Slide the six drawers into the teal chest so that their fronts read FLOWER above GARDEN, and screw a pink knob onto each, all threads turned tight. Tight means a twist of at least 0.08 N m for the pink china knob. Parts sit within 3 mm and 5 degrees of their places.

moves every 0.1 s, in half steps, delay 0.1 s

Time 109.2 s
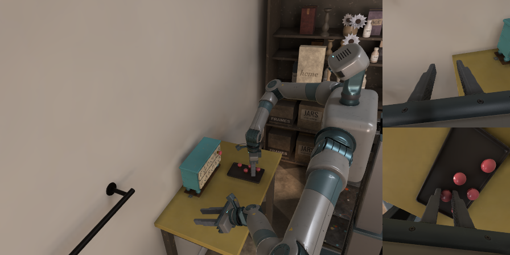C532 R560793572500600500511500599025e605690635 L481741456421543544549500587048e545671352

R499476487491474518500
R491462479486452535500
R477454471483436553500
R463450468483430569500
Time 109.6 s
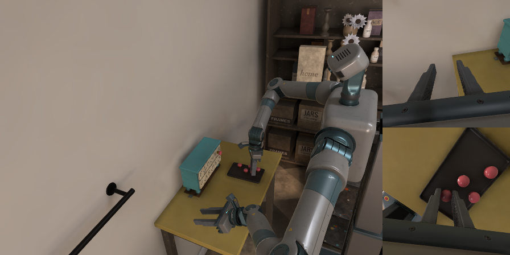C532 R558789570486599492489506599025e612688639 L481741456421543544549500587048e545671352

R445448467486430581500
R429444467490436589500
R411442468496448594500
R400442474505460595500
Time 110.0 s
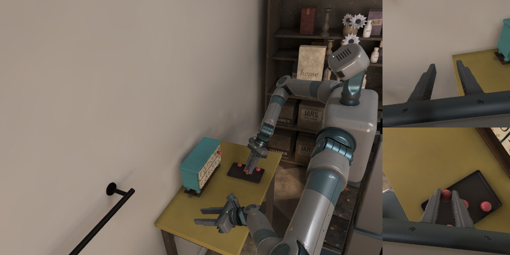C532 R545779564445579474451494587025e627692645 L481741456421543544549500587048e545671352

R392442480517476591500
R386444488529494587500
R380446497545514581500
R380448503560532576500
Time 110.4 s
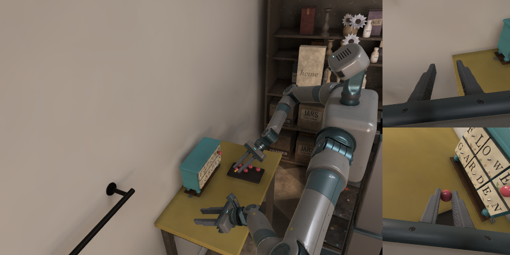C532 R529772562419554479454463581025e634710640 L481741456421543544549500587048e545671352

R386448510572544566500
R400450511579554554500
R419452512583556540500
R440456510582556531500
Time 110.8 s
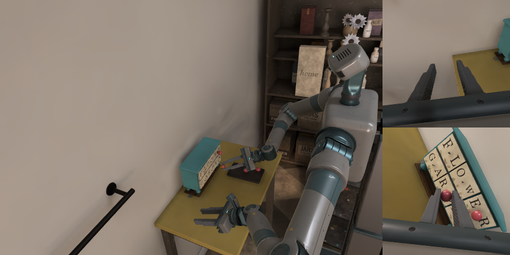C532 R511765564405526518490422562025e621730621 L481741456421544544549500587048e545671352

R458464509574548524500
R474472506562540517500
R485480505543526511500
R491486505526516506500
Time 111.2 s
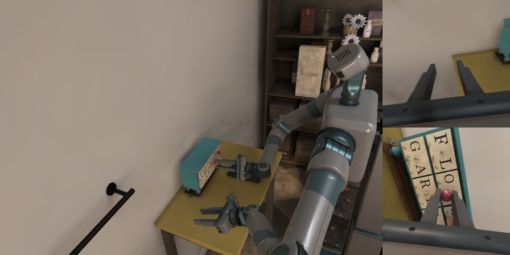C532 R505761565411504545511405529025e608737605 L481741456421544544549500587048e545672353

R497492503514506503500
R499496502506502502500
hold
hold
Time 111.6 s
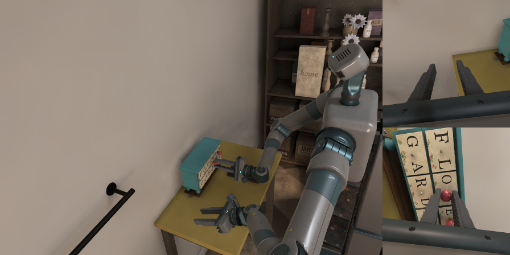C532 R504760565412500548513404523025e607737603 L481741456421543544549500587048e545672352

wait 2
R502498501500500500492
hold
R497498501
R495498502
R491496505
R489496506
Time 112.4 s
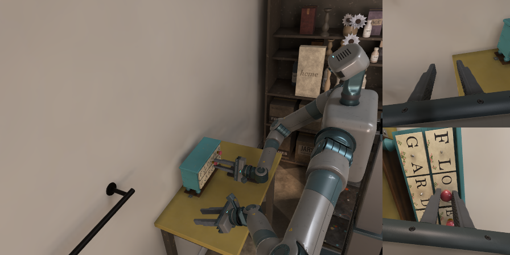C532 R503760565412500548513404523025e606737603 L481741456421543544549500587048e545672352

R488498508
R491498507
hold
hold
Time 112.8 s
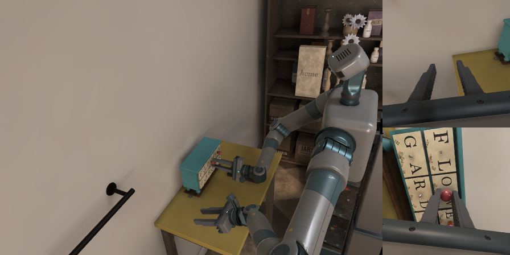C532 R501760567412500548513404523025e606736603 L481741456421543544549500587048e545672352

hold
R499498502456500523500
R499498502412500546500
R501498503376500566500
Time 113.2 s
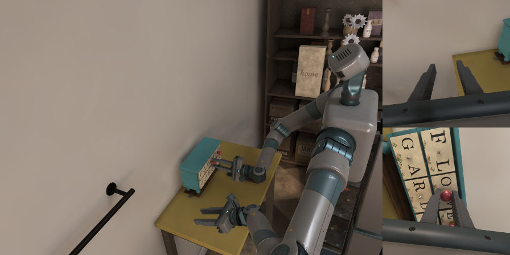C532 R501760566412500548526416548025e608739602 L481741456421543544549500587048e545672353

R500498504365500572500
R500498504359500574500e553552470
R500498504359500574500
R500498504359500576500 L502498501
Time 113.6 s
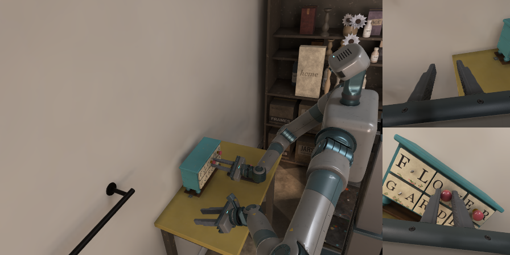C532 R501760567412500548546477586025e617748597 L481741456421543544549500587048e545672352

R500498504359500576500e544544460
R500498504359500576500
R500498504359500574500
R500498504358500574500e539536451
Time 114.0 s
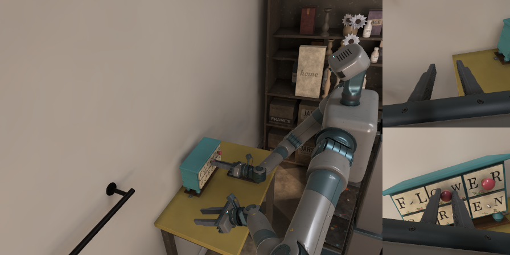C532 R501760567412500547537561570025e625755590 L481741456421543544549500587048e545672352

R500498504358500574500
R501498503357502575500e535532447
R499498502357502575500
R499498502357502575500
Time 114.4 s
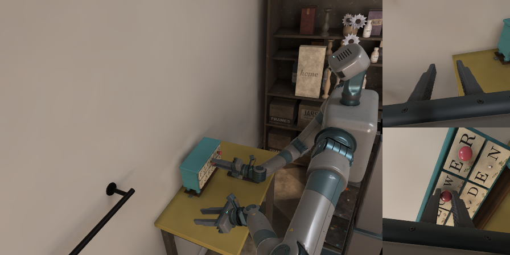C532 R501760567412500547501600502025e632760582 L481741456421543544549500587048e545672353

R499498502358500574500e529526440
R499498502359500574500
R499498502365500570500e523520444
R498498504401500552500
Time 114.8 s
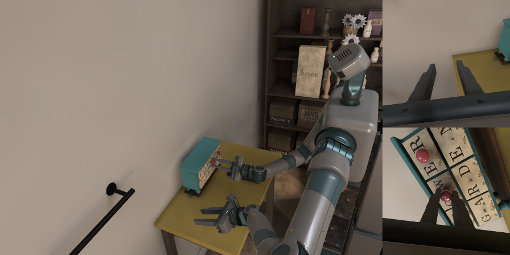C532 R501760567412500548464566434025e637765572 L481741456421543544549500587048e545672353

R499498502451500525512
R499498502520500489500
R502498501578500458500e479486535
R504498500616500437500
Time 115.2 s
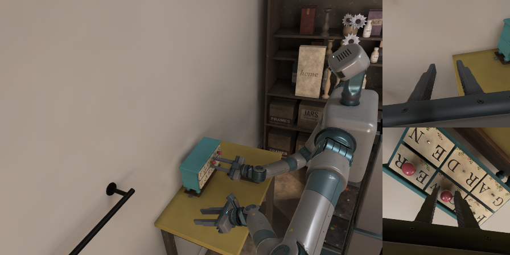C532 R501760567412500548462560430037e637765572 L481741456421543544549500587048e545672353

R504496500635500430500e465474559
R504498500641500426500
R502498501641500426500
R502498501641500426500e458468554
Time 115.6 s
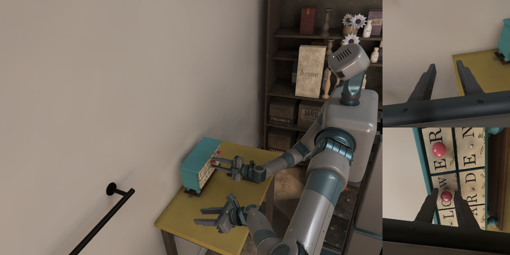C532 R501760567412500548496600494037e632761581 L481741456421543544549500587048e545672353

R502498501641500424500
R504498502641500424500
R503498503641500424500e454460548
R504498502641500426500
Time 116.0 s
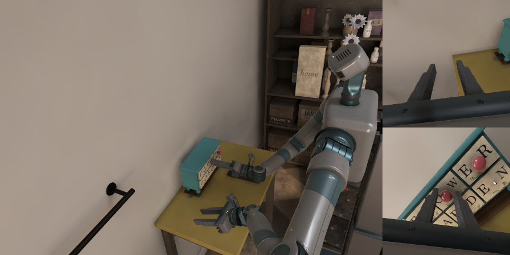C532 R501760567412500548535568564037e626756589 L481741456421543544549500587048e545672352

R502498501642500426500e447454545
R502500501643500425500
R501498503643500425500
R502498501641500424500e446450536
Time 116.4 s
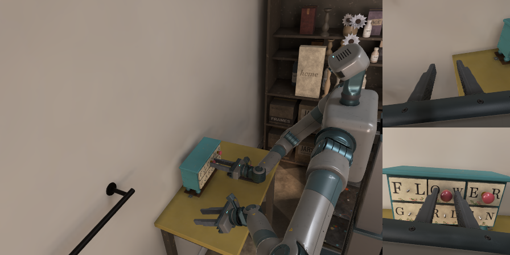C532 R501760567412499548547486587037e618748596 L481741456421543544549500587048e545672352

R504498502641500426500
R504498502641500426500
R504498502633500429500e443444524
R501498503597502447500
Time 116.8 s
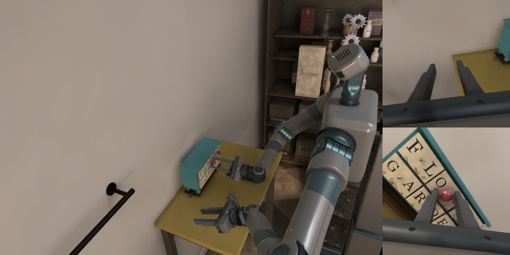C532 R501760567412499548525415546037e609740601 L481741456421543544549500587048e545672352

R502498501547502474481
R502498501478500511500
R502498501421500541500
R502498501382500562500
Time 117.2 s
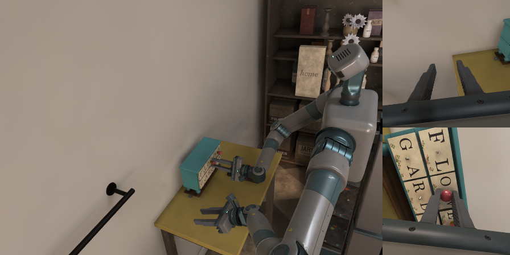C532 R501760567412500548526416548025e609739602 L481741456421543544549500587048e545671352

R502498501365500570500e550550473
R501498503361500575492
R501498503359500576500
R501498503359500576500e547546463
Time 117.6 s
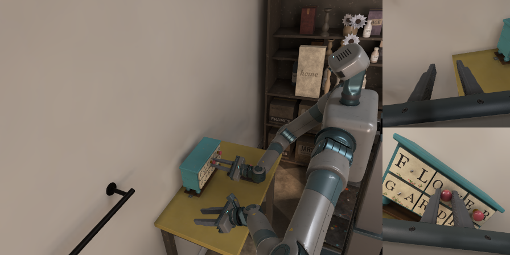C532 R501760567412500548548488587025e617748597 L481741456421543544549500587048e545671352

R501498503359500576500
R501498503359500576500
R501498503359500576500e542540455
R501498503359500576500
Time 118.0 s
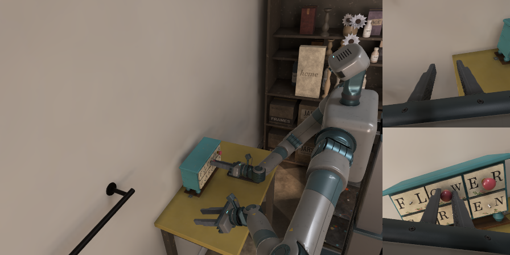C532 R501760567412500548538561569025e625755590 L481741456421543544549500587048e545672352

R501498503359500574500e537534452
R501498503359500574500
R501498503359500574500e533530446
R501498503357502575500
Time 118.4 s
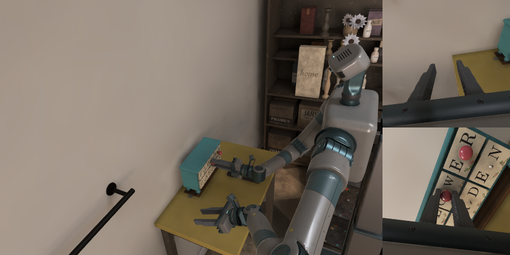C532 R501760567412500547496600493025e631761582 L481741456421543544549500587048e545672352

R501498503357500575500e530526443
R501498503357500575500
R501498503365500570500e525520443
R501498503402500551500
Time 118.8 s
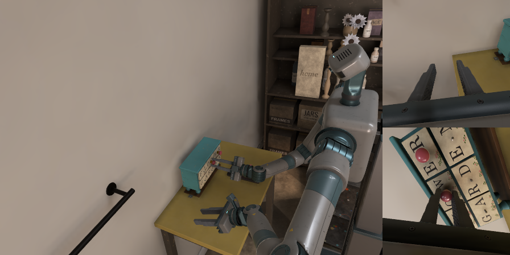C532 R501760567412500548461558428025e636765572 L481741456421543544549500587048e545672353

R501500503445500529500
hold
R501500503492500503500
hold
